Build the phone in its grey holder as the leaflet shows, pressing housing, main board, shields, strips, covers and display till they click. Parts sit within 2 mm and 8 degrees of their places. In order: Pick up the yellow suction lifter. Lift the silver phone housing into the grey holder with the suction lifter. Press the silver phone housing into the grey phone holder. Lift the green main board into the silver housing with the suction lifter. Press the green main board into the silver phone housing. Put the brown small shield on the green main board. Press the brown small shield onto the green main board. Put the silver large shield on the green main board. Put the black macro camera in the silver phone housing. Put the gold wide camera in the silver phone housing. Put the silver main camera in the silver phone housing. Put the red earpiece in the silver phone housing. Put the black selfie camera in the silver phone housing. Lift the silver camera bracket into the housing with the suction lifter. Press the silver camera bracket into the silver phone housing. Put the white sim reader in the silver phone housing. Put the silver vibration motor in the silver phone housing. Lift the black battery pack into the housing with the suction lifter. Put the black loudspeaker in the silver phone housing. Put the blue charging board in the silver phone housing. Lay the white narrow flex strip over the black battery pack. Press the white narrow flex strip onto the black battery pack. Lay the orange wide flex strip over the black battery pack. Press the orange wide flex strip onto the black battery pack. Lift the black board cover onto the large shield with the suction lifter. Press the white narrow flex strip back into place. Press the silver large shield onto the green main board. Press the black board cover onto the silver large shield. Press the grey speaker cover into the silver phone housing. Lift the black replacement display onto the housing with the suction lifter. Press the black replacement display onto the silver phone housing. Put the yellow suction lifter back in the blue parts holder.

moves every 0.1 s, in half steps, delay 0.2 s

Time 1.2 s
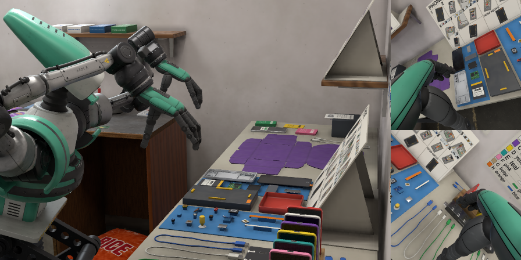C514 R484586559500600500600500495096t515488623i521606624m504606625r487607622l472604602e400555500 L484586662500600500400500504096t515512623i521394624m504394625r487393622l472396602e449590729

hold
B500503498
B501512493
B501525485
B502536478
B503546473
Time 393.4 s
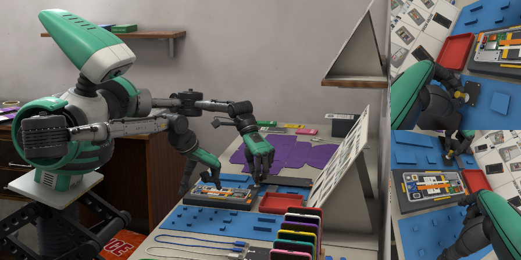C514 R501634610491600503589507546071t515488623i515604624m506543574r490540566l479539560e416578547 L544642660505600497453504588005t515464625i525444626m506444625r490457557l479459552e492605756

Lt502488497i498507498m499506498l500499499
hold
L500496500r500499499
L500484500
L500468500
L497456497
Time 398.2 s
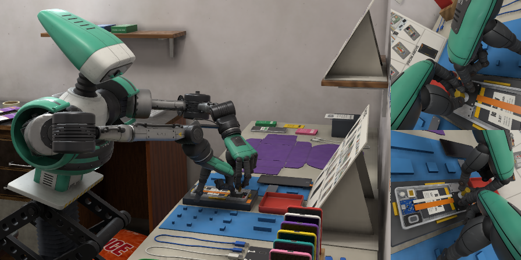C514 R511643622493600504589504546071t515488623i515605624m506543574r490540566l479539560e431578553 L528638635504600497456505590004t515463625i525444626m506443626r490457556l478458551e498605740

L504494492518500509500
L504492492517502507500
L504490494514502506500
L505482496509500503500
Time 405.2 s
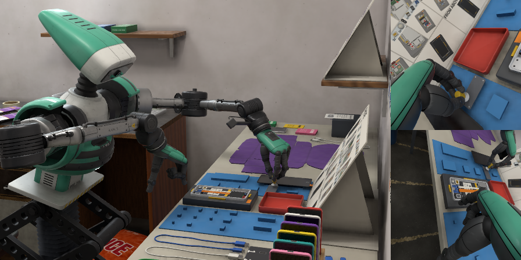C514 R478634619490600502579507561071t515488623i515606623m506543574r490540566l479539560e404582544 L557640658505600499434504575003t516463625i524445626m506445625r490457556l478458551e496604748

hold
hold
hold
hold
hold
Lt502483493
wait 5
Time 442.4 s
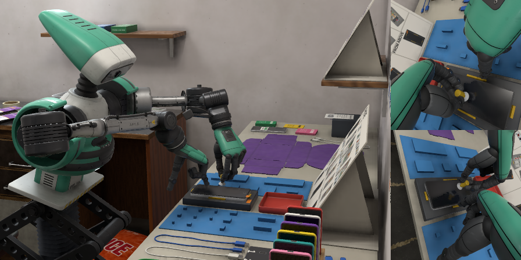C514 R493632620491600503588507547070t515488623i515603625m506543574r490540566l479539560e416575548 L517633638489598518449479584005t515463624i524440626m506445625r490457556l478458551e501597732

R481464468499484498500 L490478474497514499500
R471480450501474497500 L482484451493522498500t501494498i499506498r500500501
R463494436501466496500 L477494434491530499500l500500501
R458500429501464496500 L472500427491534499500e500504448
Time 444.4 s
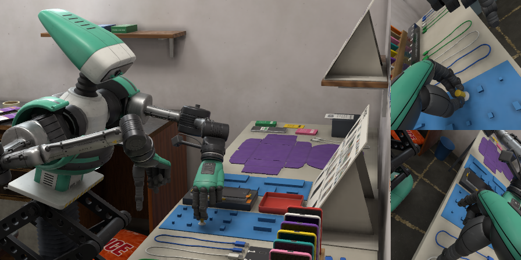C514 R468626576500600500529500596070t515488623i515603625m506543574r490540566l479539560e383593543 L503643592500600500520500598005t516463624i524441625m507445625r490457557l478458551e496607696

L498504501
L498508501499500498500
L501510502499500496500
L501508502499500496500
hold
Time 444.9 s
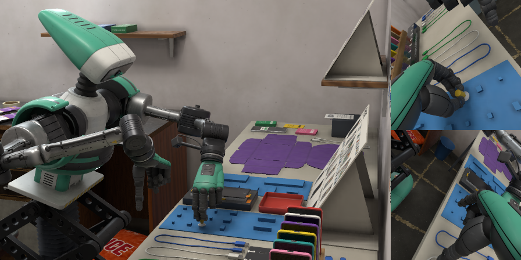C514 R468626576500600500529500596070t515488623i515603625m506543574r490540566l479539560e383593543 L502644592501600500520500598005t516463624i524441625m507445625r490457557l478458552e496608697

L500500500
hold
hold
Lt501496499i499505499
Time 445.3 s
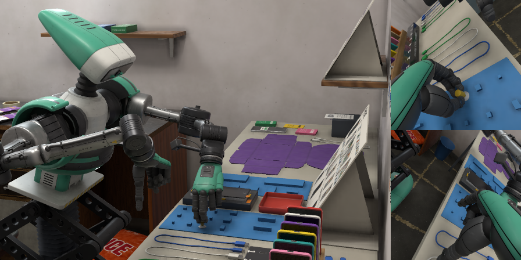C514 R468626576500600500529500596070t515488623i515603625m506543574r490540566l479539560e383593543 L503645592502600499520500598005t516463624i524441625m507445625r490457557l478458552e496608697

Lt500499500i500502500
Lt500501500i500499500m500499500
Lt500501500i500498500m500498500
Lt500502500i500498500m500497500
Lt500503500i500498500m500497500
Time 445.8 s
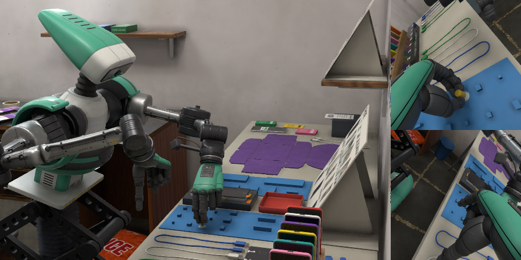C514 R468626576500600500529500596070t515488623i515603625m506543574r490540566l479539560e383593543 L503645592502600499520500598008t515464624i525439626m507444625r490457557l478458552e496608697

Lt500506500i500495500m500493500r500501501l500501501
Lt500511500i499489500m500487500r500502503
Lt500515500i499485500m500483500r500501503l501502503
Lt500515500i499486500m500484501r500503504l501503504
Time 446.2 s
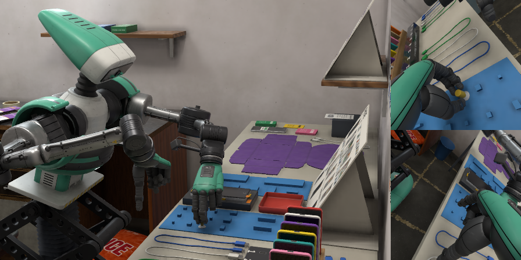C514 R468626576500600500529500596070t515488623i515603625m506543574r490540566l479539560e383593543 L503645592502600499520500598016t515468624i525435626m507439625r490458557l478459552e496608697

Li500492500r500501506l501501505
Lm500495500
Ll500499503
Lt500501500r500500502l500500502
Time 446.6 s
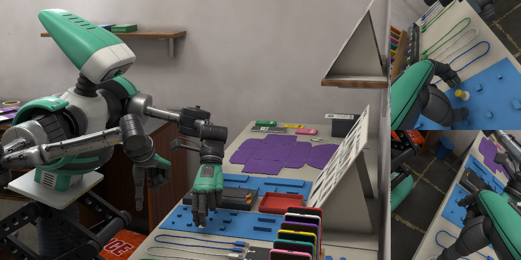C514 R468626576500600500529500596070t515488623i515603625m506543574r490540566l479539560e383593543 L503645592502600499520500598049t515485624i524420626m507421626r490460564l479461557e496608697

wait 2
L500496500
L500482500
L500466500
L498458501
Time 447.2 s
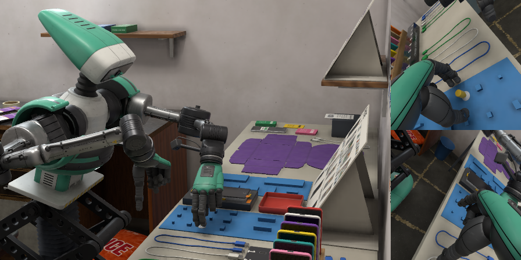C514 R468626576500600500529500596070t515488623i515603625m506543574r490540566l479539560e383593543 L503644592502600499520500598050t515485624i524420626m507420625r490460566l478461559e496607697

L498454501
L500452500
L500450500
L500450500
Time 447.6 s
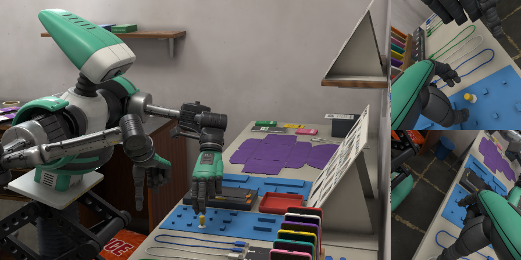C514 R468626576500600500529500596070t515488623i515603625m506543574r490540566l479539560e383593543 L503635592503600499520500598050t515485624i524420626m507420625r490460566l478461559e496604696

L501450504e501468497
L504454518502496499500
L508458539500492500500
L516474568500488500500
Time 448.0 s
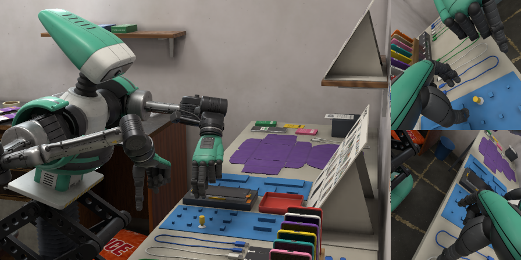C514 R468626576500600500529500596070t515488623i515603625m506543574r490540566l479539560e383593543 L503624593503600499520500598050t515485624i524420626m507420625r490460566l478461559e496599695

R501500502 L524492595501486502500
L526500607501484502500
L526500607501482502500e511508606
L525500605501482502500e504504604
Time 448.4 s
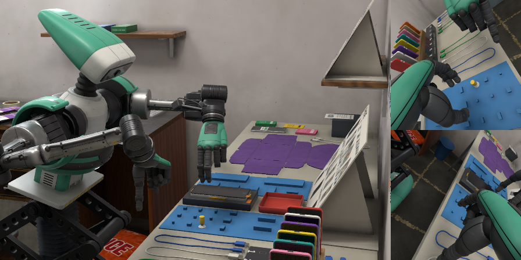C514 R468626577500600500529500596070t515488623i515603625m506543574r490540566l479539560e383593543 L507620612503600499509501600050t515485624i524420626m507420625r490460566l478461559e501599714

L525500605501484504500e494506601
L525500605501484504500e487508597
L526498607501482502500e479504597
L526502607503482501500e474504595
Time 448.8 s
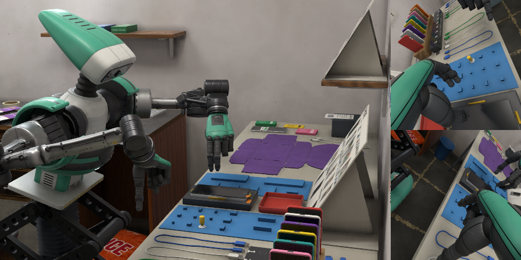C514 R468626576500600500529500596070t515488623i515603625m506543574r490540566l479539560e383593543 L512620634502600499496501600050t515485624i524420626m507420625r490460566l478461559e500600737

L525498605503484501500e466502591
L525500603501484504500e460500586
L523502598501484504500
L519514572503488501500
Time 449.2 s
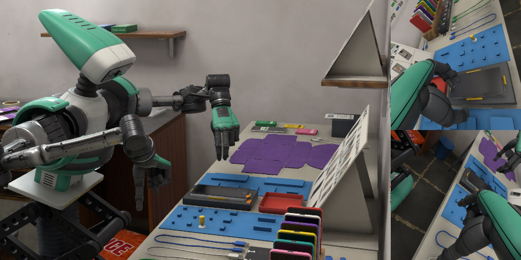C514 R468626576500600500529500596070t515488623i515603625m506543574r490540566l479539560e383593543 L517620657501600499483501599050t515485624i524420626m507420625r490460566l478461559e492601757

L511522541503494501500
L505518515
L501508504500500500500
hold
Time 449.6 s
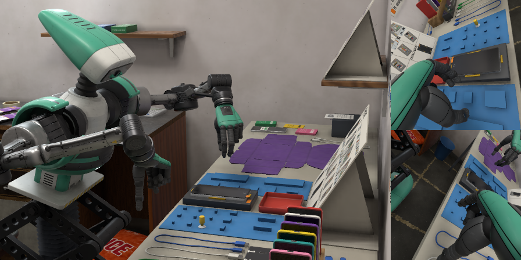C514 R468626577500600500529500596070t515488623i515603625m506543574r490540566l479539560e383593543 L519623668500600500477500597050t515485624i524420626m507420625r490460566l478461559e487601765

hold
hold
hold
hold
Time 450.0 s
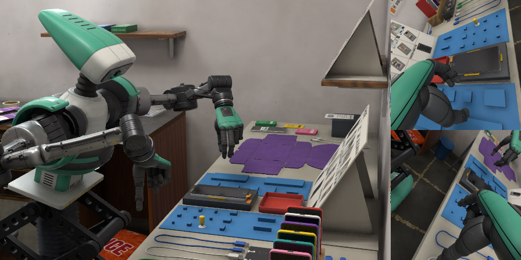C514 R468626577500600500529500596070t515488623i515603625m506543574r490540566l479539560e383593543 L519624668500600500477500597050t515485624i524420626m507420625r490460566l478461559e486602765

hold
hold
hold
hold
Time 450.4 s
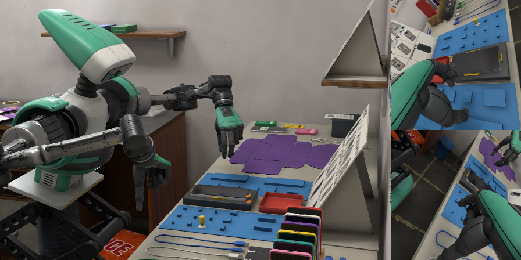C514 R468626577500600500529500596070t515488623i515603625m506543574r490540566l479539560e383593543 L519624668500600500477500597050t515485624i524420626m507420625r490460566l478461559e486602765

hold
hold
hold
hold
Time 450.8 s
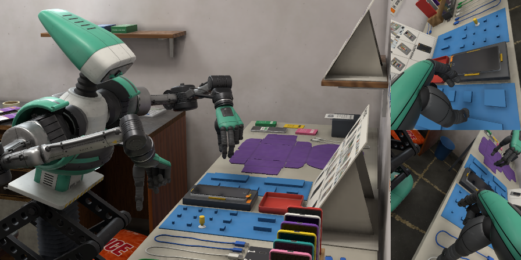C514 R468626577500600500529500596070t515488623i515603625m506543574r490540566l479539560e383593543 L519624668500600500477500597050t515485624i524420626m507420625r490460566l478461559e486602765

done
